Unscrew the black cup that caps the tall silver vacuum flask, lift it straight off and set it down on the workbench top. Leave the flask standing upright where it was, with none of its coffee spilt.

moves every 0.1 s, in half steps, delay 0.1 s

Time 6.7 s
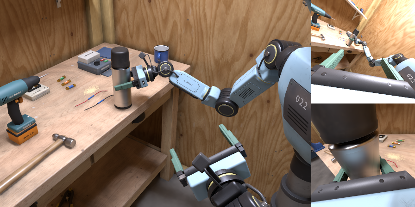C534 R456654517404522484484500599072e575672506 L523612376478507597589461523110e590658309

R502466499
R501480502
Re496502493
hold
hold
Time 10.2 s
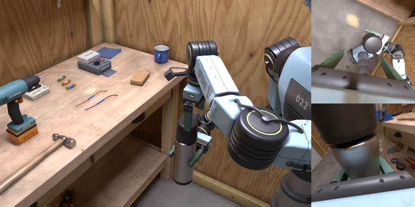C534 R523689432446521419417500556072e627680492 L530642433500600500544500590110e549597361

R518500476500492500500 L499500503
hold
R503496498500498500500
hold
hold
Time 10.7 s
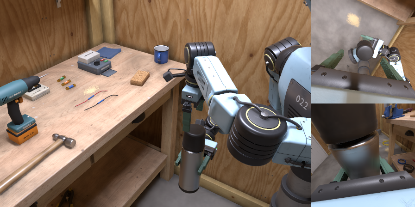C534 R527690427450521416414500551072e627679492 L530642433500600500544500590110e549597361

hold
hold
R499498503
hold
hold
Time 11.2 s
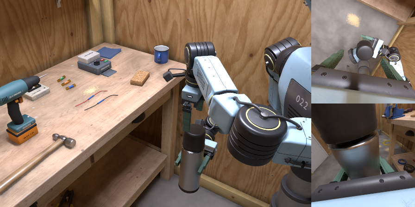C534 R527690427451521416414500551072e627679492 L530642433500600500544500590110e549597361

R500498500
hold
L503502501
L505512504
L509526506500500500492
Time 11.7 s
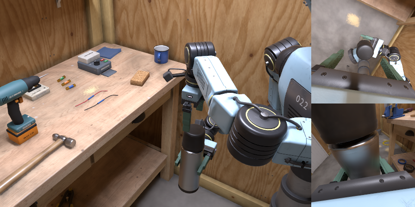C534 R526690427451521416414500551072e627680492 L530642433500600500544500590110e549598361

L510546505
L508560505500500500488
L504564502
L503560501500500500496
L502554499
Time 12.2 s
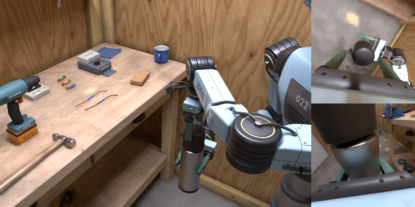C534 R526690427450521416414500551072e627680492 L532656434500600500544500590093e548605361

L500546500
L500534500
L500518500
L500508500
hold
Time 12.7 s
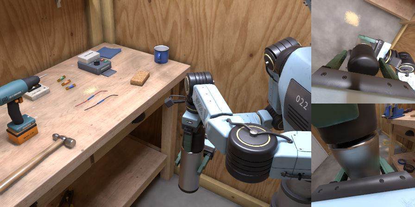C534 R526690427450521416414500551072e627680492 L532666434501600500544500590093e548609361

hold
L502498499500500500460
L502500499500500500460
L500500500500500500460
L500502500500500500490
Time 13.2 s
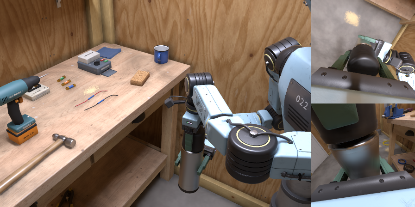C534 R527690427451521416414500551072e627680492 L532666434501600500544500590073e548609361

L500500500501500502490
L500500500501500502490
hold
hold
hold
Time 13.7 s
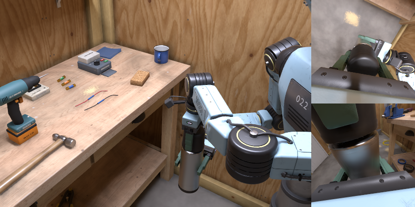C534 R526690427450521416414500551072e627680492 L532666434501600500544500590073e548609361

hold
L500502500500486500500
L500500500500470500500
L500500500501444502500
L500500500500422500500
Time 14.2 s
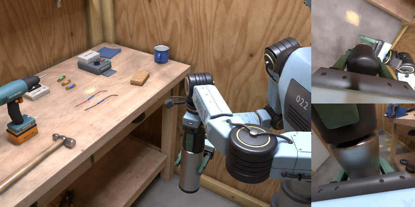C534 R527690427454521414412500547072e625680493 L532666434500600500534500594073e548609361

L500502500500404500500
L501502502499394498500
L503500501499392498500
L503500501500394500500
L503500501502396499500
